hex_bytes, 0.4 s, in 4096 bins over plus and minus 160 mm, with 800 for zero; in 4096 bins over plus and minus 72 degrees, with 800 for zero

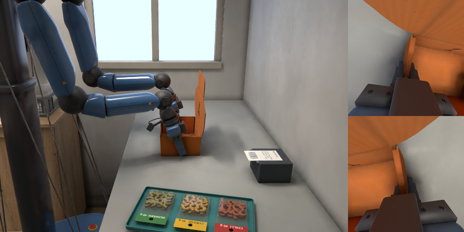R 34 547 1132, 33 94 1, 3 0 -100, 14. L 28 528 1359, 36 93 -2, 3 -4 -100, 16. Base. Camera 568, 0 33 94, 100 0 0

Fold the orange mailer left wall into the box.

800800800800800800E1B8187FC7C9800800800EBD800800800
